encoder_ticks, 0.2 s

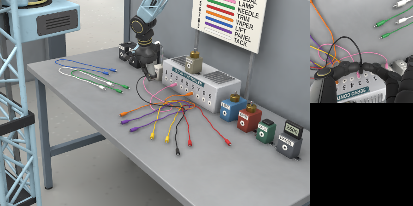R joints 30 76 39 112 -121 31 32, 672 74 106, 25 12 -96, 36 91 21, 5, tips 0 -17 156, 30 126 155, 0 12 159, -30 126 156. Torso joints 805. Camera -596 -1159 866, 65 61 -45, 70 -72 4
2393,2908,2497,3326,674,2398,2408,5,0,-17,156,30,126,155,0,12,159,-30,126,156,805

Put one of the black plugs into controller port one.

2319,2923,2441,3233,752,2292,2259,0,0,-5,150,30,127,155,0,-10,145,-30,125,156,805
